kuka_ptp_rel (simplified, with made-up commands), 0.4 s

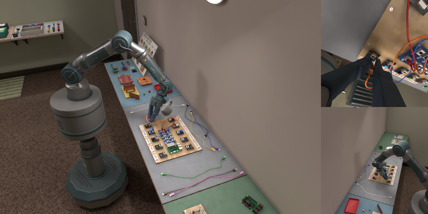R joints 51 53 91 -25 60 153, 289 -456 65, -50 4 -86, -11 -99 2, 9. Torso joints 221. Base. Camera -499 -1428 1063, 54 60 -58, 73 -68 -3

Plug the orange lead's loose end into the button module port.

PTP_REL {A1 0.00, A2 0.48, A3 -0.27, A4 -0.18, A5 -0.10, A6 0.51}
GRIP(7.0)
